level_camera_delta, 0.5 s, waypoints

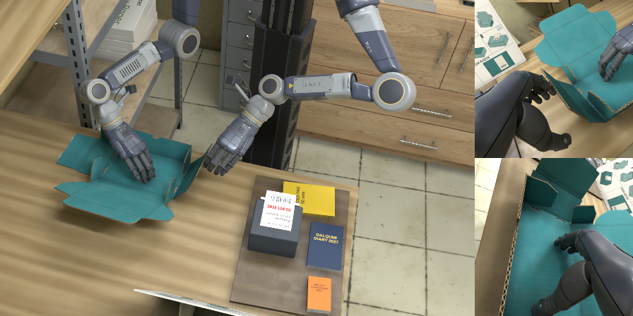R -201 1310 1148, 2 100 -2, 78 -3 -63, 96, tips 15 -12 122, 21 106 124, 4 107 125, -12 107 121, -28 105 102. L 19 1231 1118, -36 93 4, 47 14 87, 68, tips 15 -5 124, 21 -88 125, 4 -89 126, -13 -88 122, -27 -91 108. Base. Camera 2174, 5 74 67, 100 -6 0

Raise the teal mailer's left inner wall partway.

R501516502503501501493t502504501i500500500m495499502r500500500l500500500 L446481515496500485501t500499501i500500500r500500500l500500500 B500500500
